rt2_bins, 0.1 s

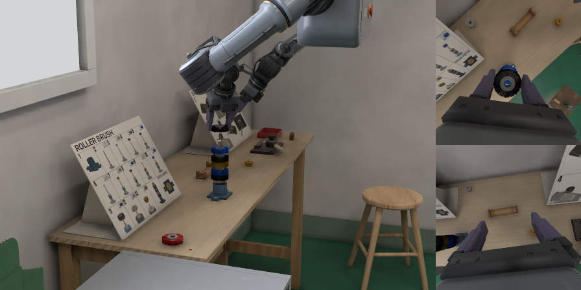R 402 -280 236, 60 5 -80, 9 -100 0, 94. L 363 9 247, 25 -30 -92, -78 -63 0, 55. Base. Camera -328 1934 709, 33 -91 -25, -94 -34 0

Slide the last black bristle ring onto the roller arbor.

0 128 128 128 128 128 128 1 128 126 128 128 128 128 132 128 128 128
